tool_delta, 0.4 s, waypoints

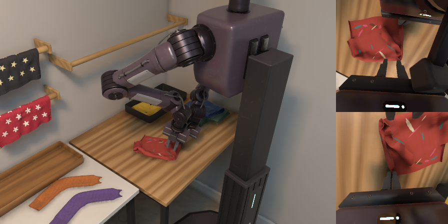R 97 1000 1267, -30 95 8, -88 -31 36, 3. L 43 946 1160, -18 97 14, 91 22 -36, 25. Base. Camera 1822, 1 54 84, 100 -3 0

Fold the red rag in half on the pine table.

R500500500500500500503 L497437504491501499500 B500500500
